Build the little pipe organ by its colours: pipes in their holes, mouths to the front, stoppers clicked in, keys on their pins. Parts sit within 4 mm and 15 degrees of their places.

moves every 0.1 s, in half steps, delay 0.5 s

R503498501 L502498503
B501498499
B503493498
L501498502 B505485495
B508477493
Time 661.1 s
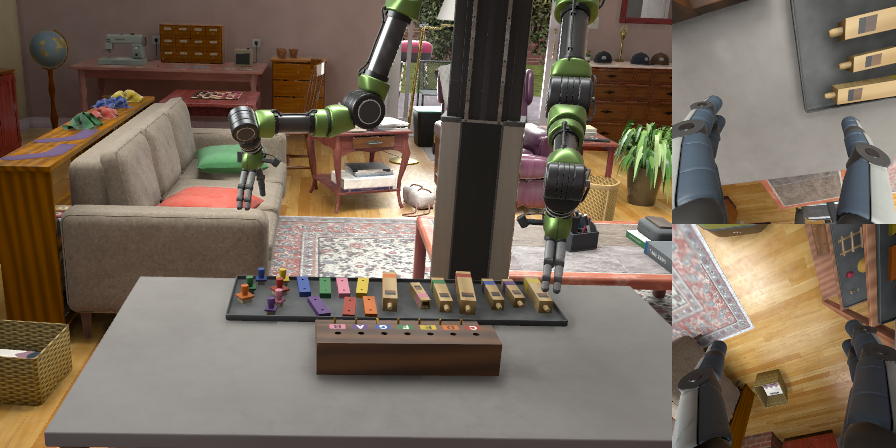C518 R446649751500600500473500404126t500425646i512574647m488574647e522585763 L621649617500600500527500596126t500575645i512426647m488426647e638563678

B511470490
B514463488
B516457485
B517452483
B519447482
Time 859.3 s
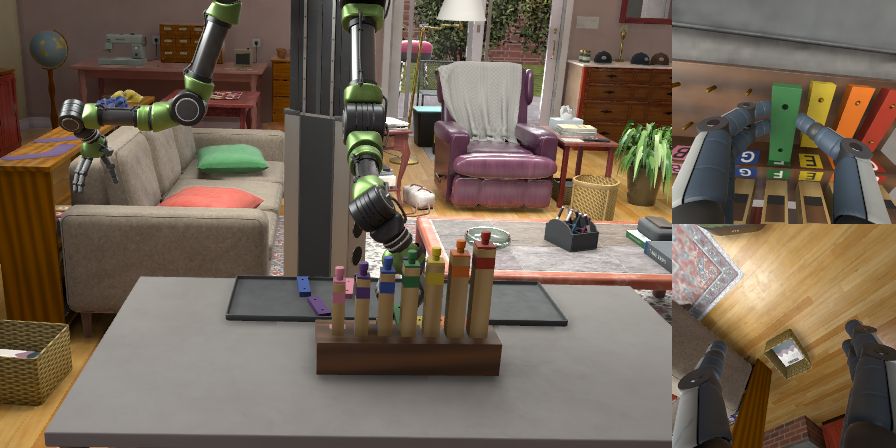C518 R318657805500600500447500415126t500425646i512574647m488574647e395593795 L539668606500600499600500503022t500520644i512480646m488481646e519583687

L501518506
L500518503
L502518501
L502522501
L502522501
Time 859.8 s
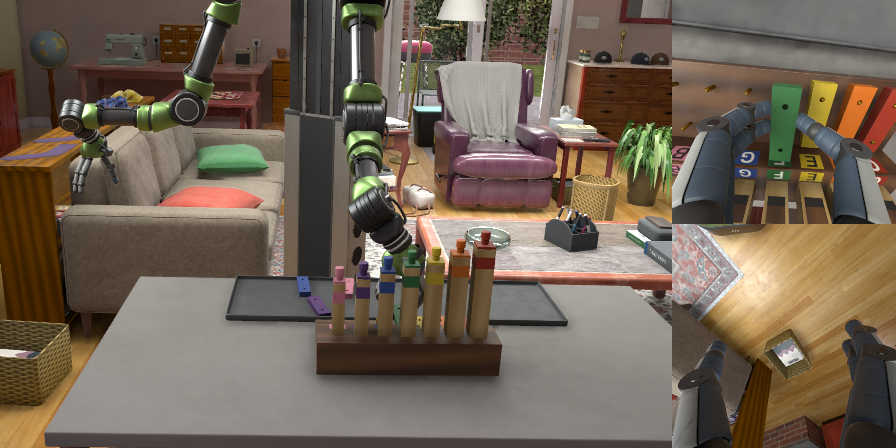C518 R318657805500600500447500415126t500425646i512574647m488574647e395593795 L539669606500600499600500503022t500520644i512480646m488481646e519583687

L500518503
hold
hold
hold
hold
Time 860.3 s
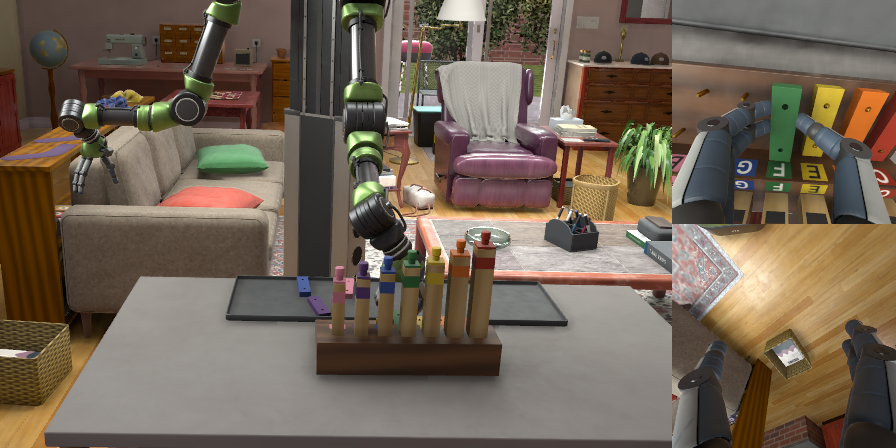C518 R318657805500600500447500415126t500425646i512574647m488574647e395593795 L539673606499600498600501503022t500520644i512480646m488481646e519582686

hold
L502498501502500501500
L502500501t500492498i500507498m500508498
Lt500499500i500501500m500501500
L499500502t500501500i500499500m500499500
L499496502t500502500i500498500m500498500
L497490503
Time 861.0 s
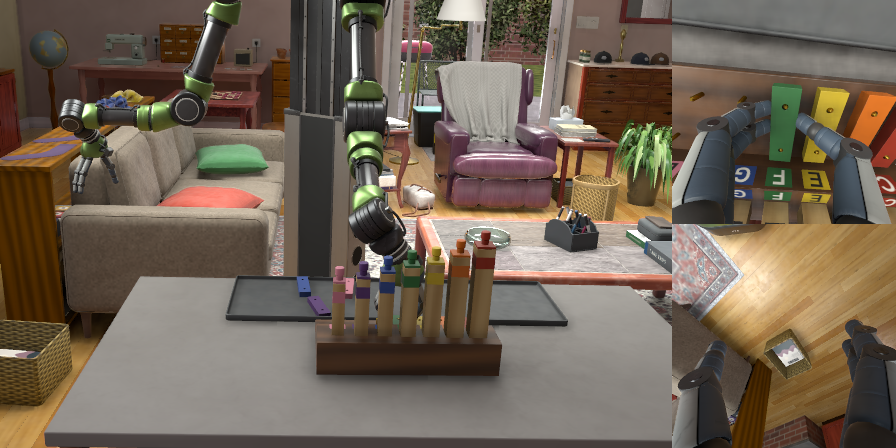C518 R318657805500600500447500415126t500425646i512574647m488574647e395593795 L538674606499600498600501503022t500520644i512480646m488481646e519581684

L499480502
L490468515
L478454536498498499500t500499499
L452450570497498500500i500499500m500499500
L426458605496496499500t500501500i500498500m500498500
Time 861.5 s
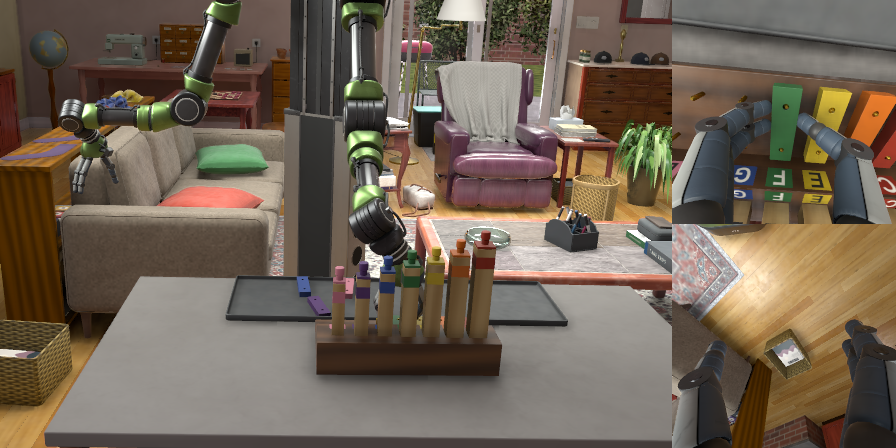C518 R318657805500600500447500415126t500425646i512574647m488574647e395593795 L538675606499600499600501503026t500522644i512479646m488479647e519580684

L404470631496496499500t500502501m500498500
L389484645496494499500
L384492648496494499500t500502501i500499500m500499500
L380500647496494499500
L380506647
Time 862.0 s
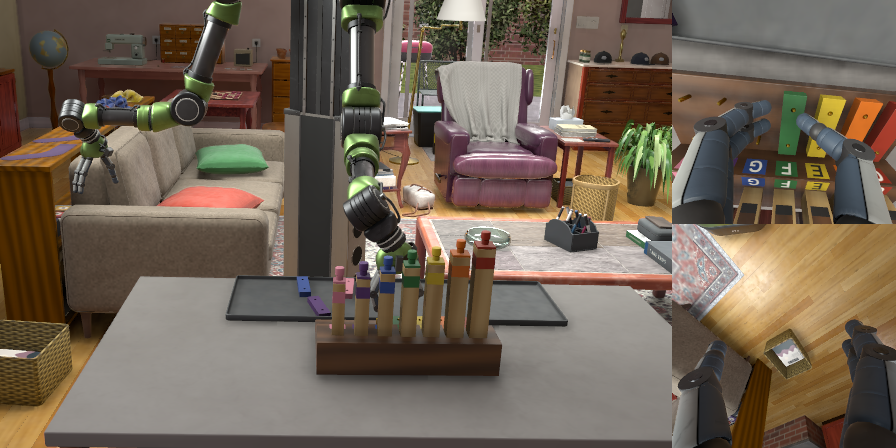C518 R318657805500600500447500415126t500425646i512574647m488574647e395593795 L534668611499600498600501504028t500522644i512478646m488478647e518586692

L378512646497496500500
L379518644496496502500
L381526643496494502500
L395530629497494500500
L418534604497496500500
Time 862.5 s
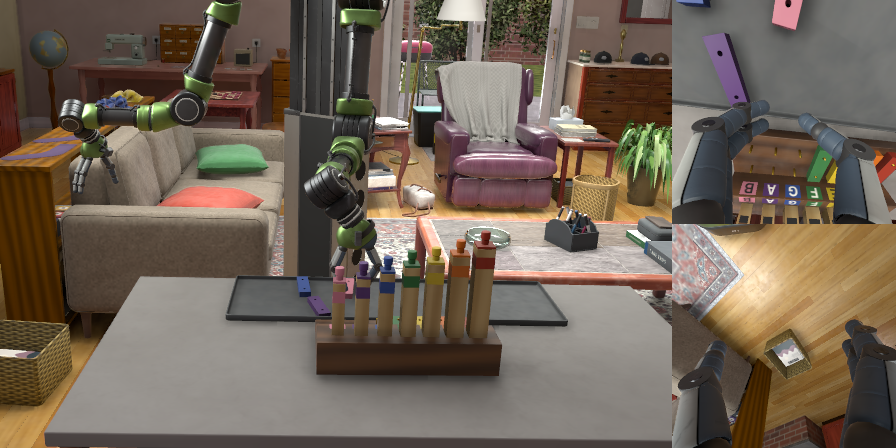C518 R318657805500600500447500415126t500425646i512574647m488574647e395593795 L513665637501600494600500507032t500525645i512476646m488476647e514596720

L447530570
L471520538
L487510518
hold
hold
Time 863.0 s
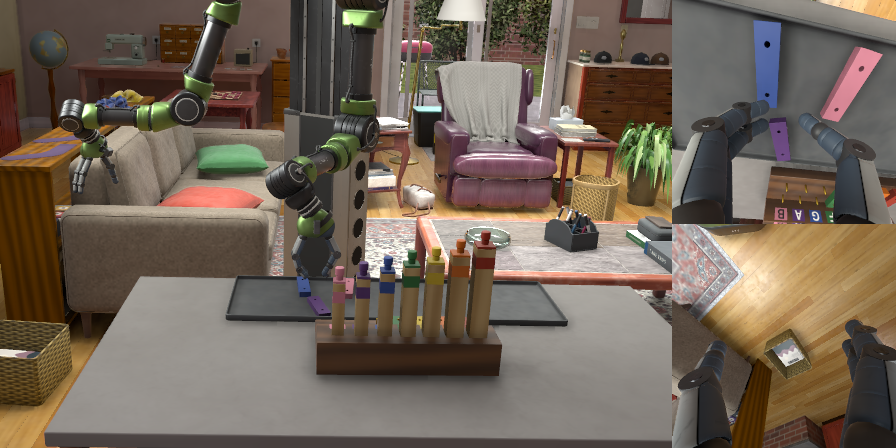C518 R318657805500600500447500415126t500425646i512574647m488574647e394593795 L492668661501600491599500510032t500525645i512476646m488476647e517597737

hold
hold
L503518500t500502500i500498500m500498500
L503534500
L503544500
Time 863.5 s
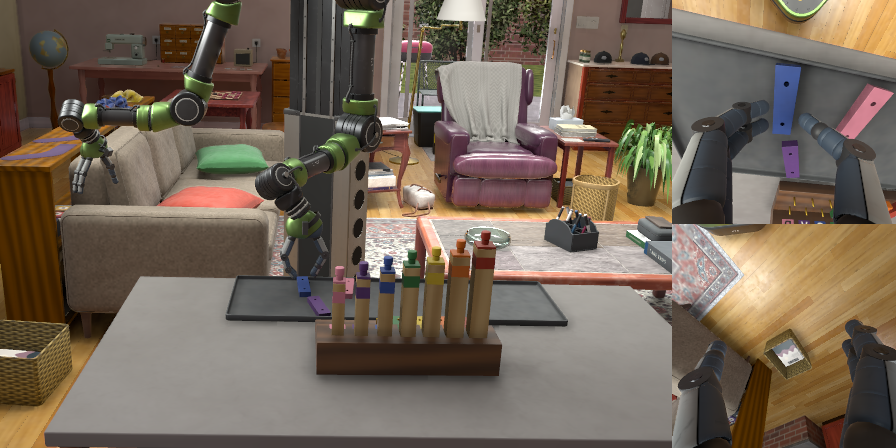C518 R318657805500600500447500415126t500425646i512574647m488574647e394593795 L485672670501600491599500511032t500525645i512476646m488476647e519597739

L503542500
L503530500
hold
hold
hold
hold
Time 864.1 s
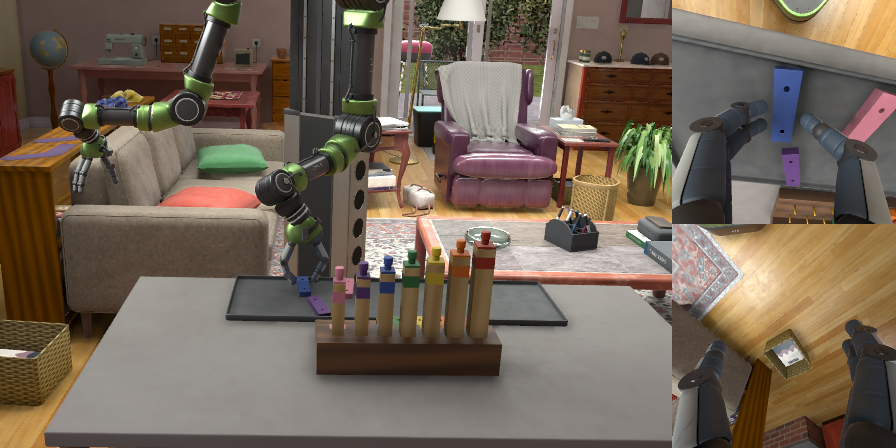C518 R318657805500600500447500415126t500425646i512574647m488574647e394593795 L485676670501600491599500511036t500527645i512474646m488474647e518597739

Lt500496500i500504500m500505500
L502502501
Lt500496500i500505500m500505500
Lt500496500i500504500m500504500
Lt500496500i500504500m500503500
L504500501t500498499i500502499m500503499
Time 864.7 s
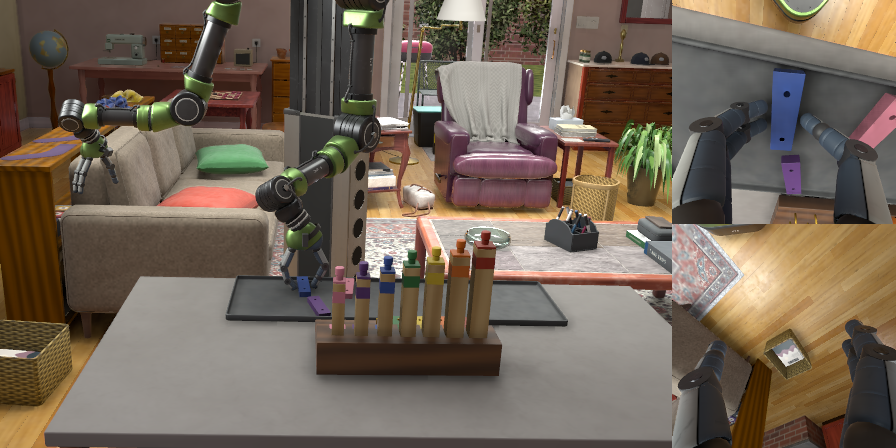C518 R318657805500600500447500415126t500425646i512574647m488574647e394593795 L485680670501600491599500511036t500527645i512474646m488474647e518597738

L504490501t500491497i500507498m500509497
L505474497t500484494i500512496m500514495
L515450482t500483493i500513496m500515495
L529432459t500483493i500513496m500516495
L553432424500502500500
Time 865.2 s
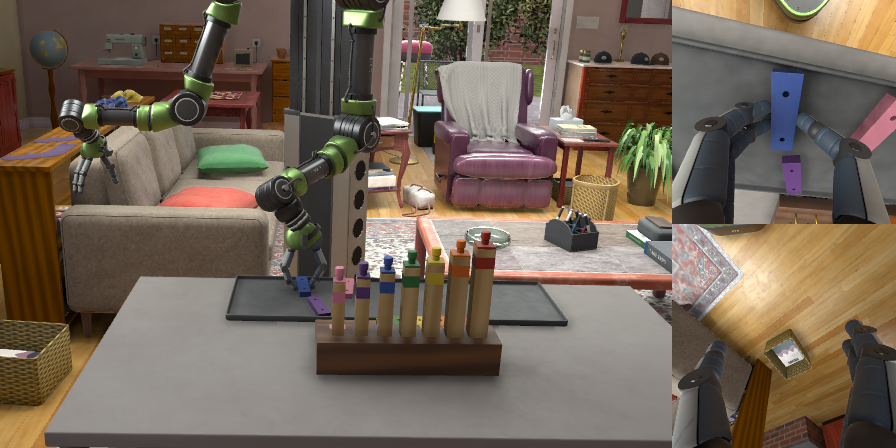C518 R318657805500600500447500415126t500425646i512574647m488574647e394593795 L485680670501600491599500511026t500522645i512478646m488479647e518597738

L571442393t500484494i500514496m500516494
L588458367500504500500
L598470355500504500500
L603478349498506499500
L604484347498506499500
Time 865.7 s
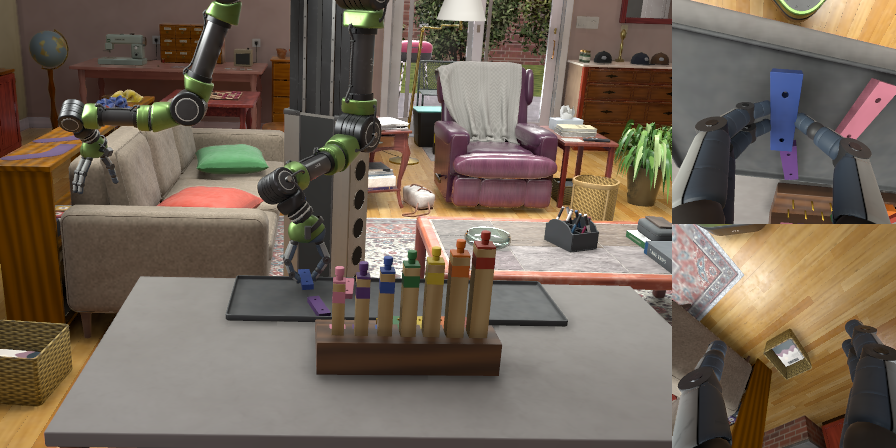C518 R318657805500600500447500415126t500425646i512574647m488574647e394593795 L487673667501600491599500511022t500519644i512480646m488480647e518597738

L604490347498506499500
L603494346498506499500
L600500346
L593508351498504499500
L577512374498504499500
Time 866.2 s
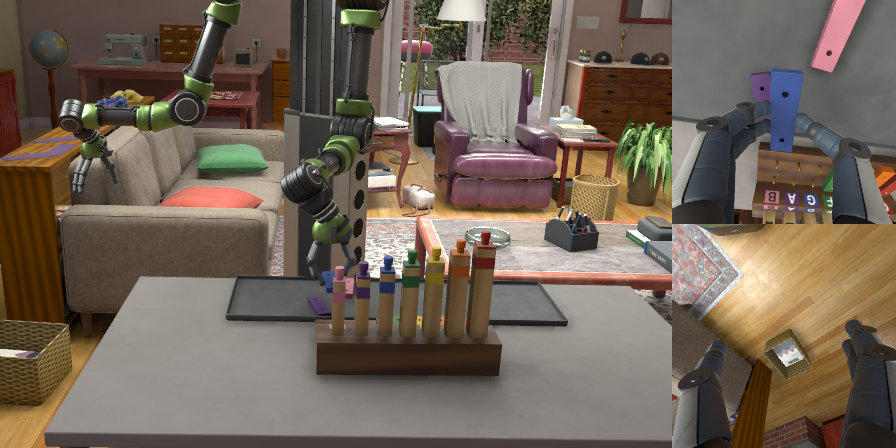C518 R318657805500600500447500415126t500425646i512574647m488574647e394593795 L501666644500600492600501509022t500520644i512480646m488481646e514597727

L557514404
L533510442
L516504472497502500500
hold
hold
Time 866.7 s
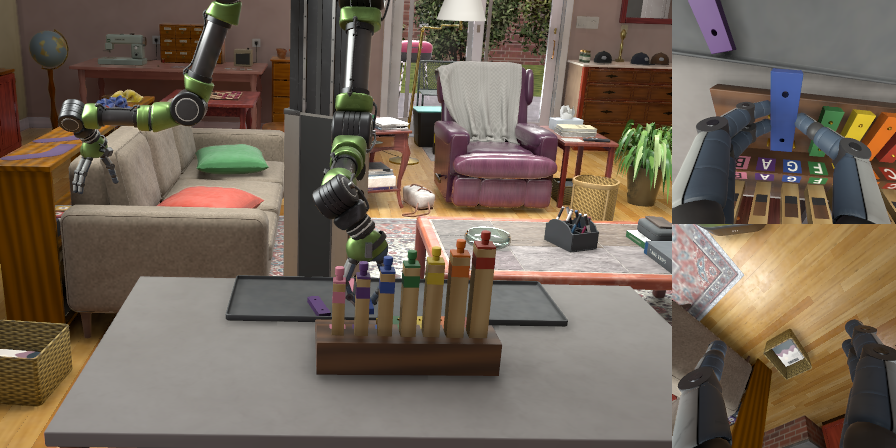C518 R318657805500600500447500415126t500425646i512574647m488574647e394593795 L520665615500600492600500505022t500520644i512480646m488481646e513591703

hold
L502500501
L502502501
L503508500500502503500
L503514500501504506500
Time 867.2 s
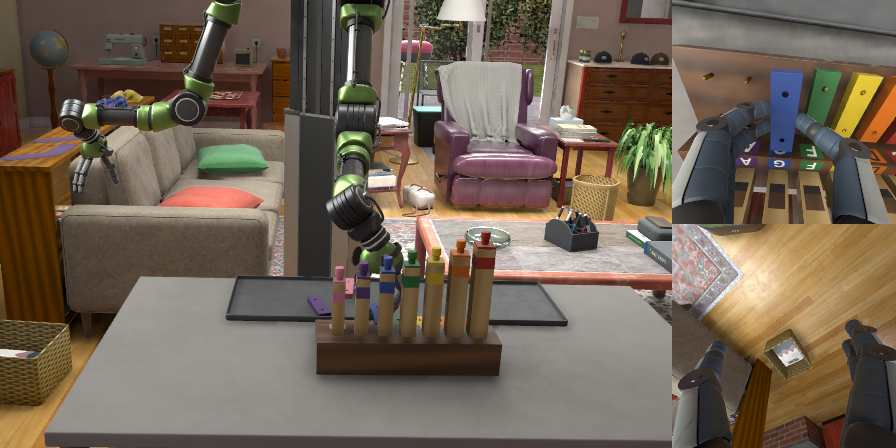C518 R318657805500600500447500415126t500425646i512574647m488574647e395593795 L527667602500600491600500503022t500520644i512480646m488481646e515584689

L503516500502504507500
L503516500501504506500
L501516498
L500520500
L500522500
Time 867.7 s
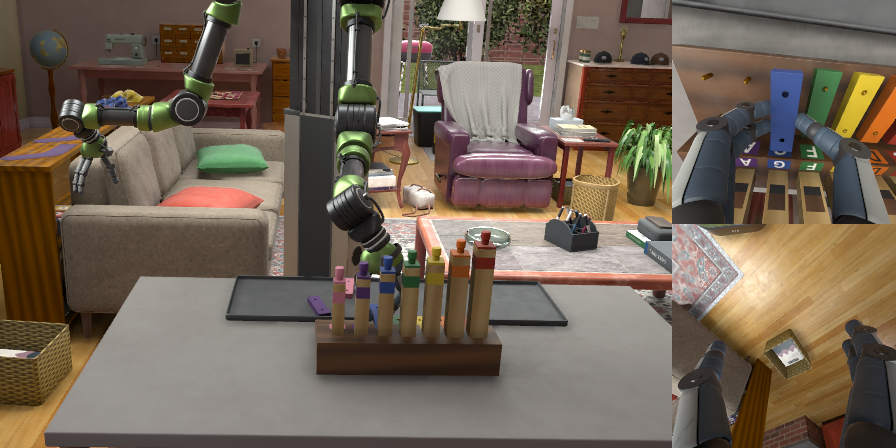C518 R318657805500600500447500415126t500425646i512574647m488574647e395593795 L527668602500600491600501503022t500520644i512480646m488481646e515584689

L502524501
L502518501
hold
hold
hold
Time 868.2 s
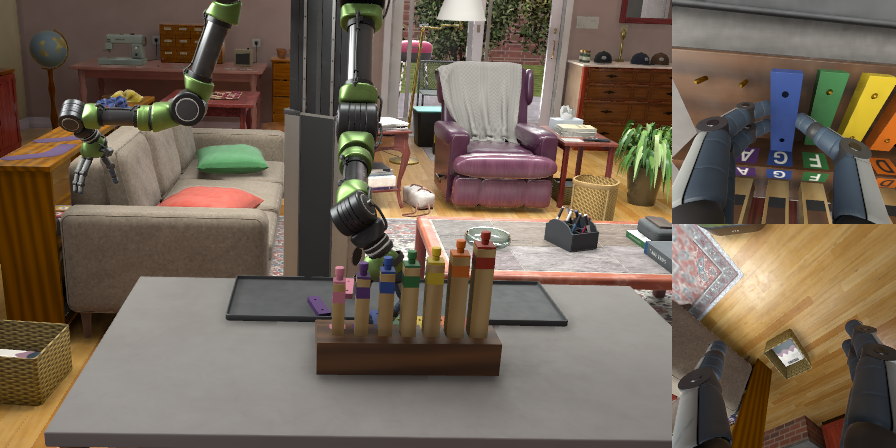C518 R318657805500600500447500415126t500425646i512574647m488574647e395593795 L527672602497600491600504501022t500520644i512480646m488481646e515583687

hold
L499500502t500488496i500511496m500512496
Lt500496499i500504499m500504499
L499498502t500501500i500499500m500499500
L499494502t500502500i500498500m500498500
L499486502t500502500i500497500m500498500
L499476504i500498500m500498500
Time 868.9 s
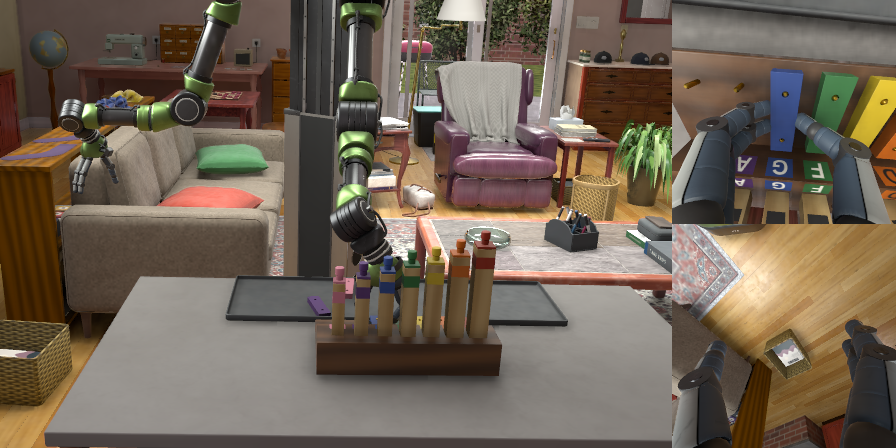C518 R318657805500600500447500415126t500425646i512574647m488574647e395593795 L527675602496600491600504501022t500520644i512480646m488481646e515581685

L492462516500498500500
L480454536503494500500
L459454565504488498500t500501500m500498500
L439462592506484499500t500502501i500499500
L421478614507480498500
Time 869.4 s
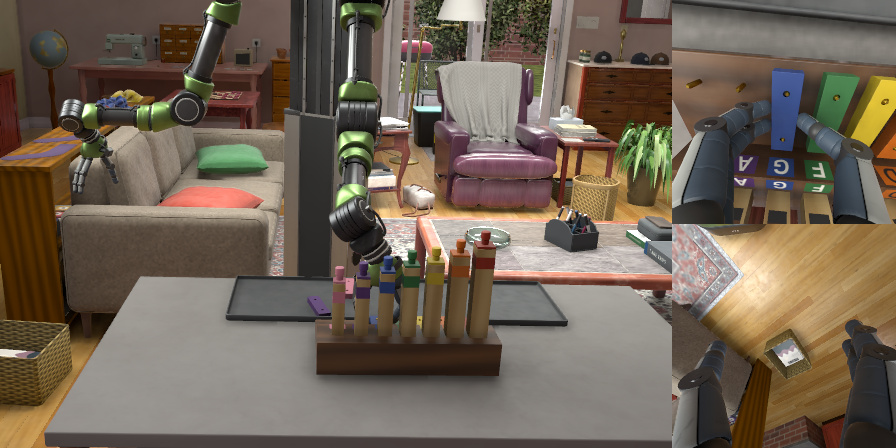C518 R318657805500600500447500415126t500425646i512574647m488574647e395593795 L527674602497600491600504501026t500522645i512478646m488479647e515582685

L410490623507478498500
L405500624507478498500t500501500
L402510624508478499500
L404520621508478499500
L409530615508478499500
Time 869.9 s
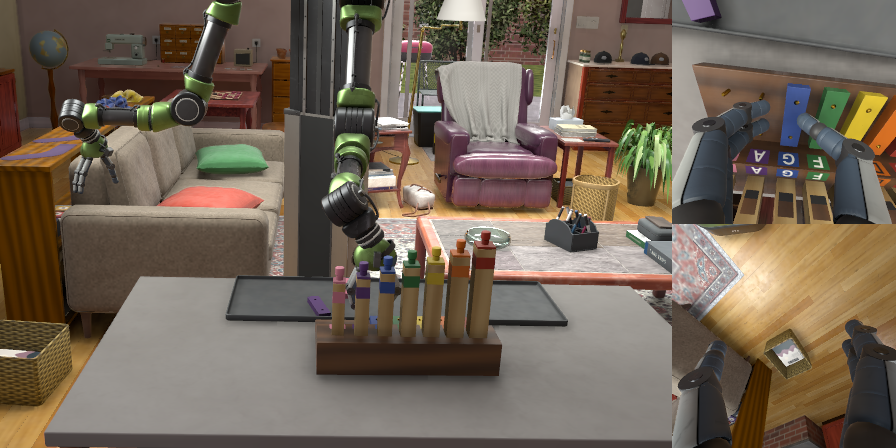C518 R318657805500600500447500415126t500425646i512574647m488574647e395593795 L522667609498600492600503506030t500524645i512476646m488476647e514588696

L425536593506480499500
L445534569506484499500
L468526541
hold
hold
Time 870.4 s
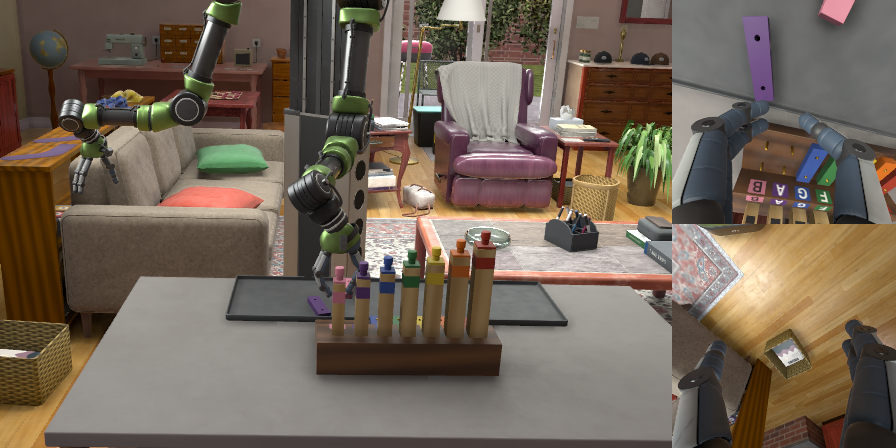C518 R318657805500600500447500415126t500425646i512574647m488574647e395593795 L504666632500600496598501520033t500525645i512476646m488476647e510594712

hold
hold
hold
L500516503t500502500i500498500m500498500
L502534504502500501500
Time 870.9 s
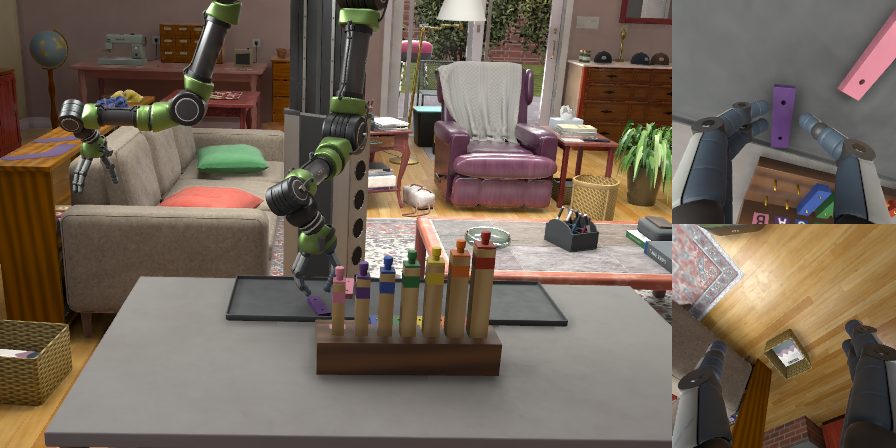C518 R318657805500600500447500415126t500425646i512574647m488574647e394593795 L493672645501600499596499529033t500525645i512476646m488476647e509595717

L502542504
L502540501
L502528501
hold
hold
hold
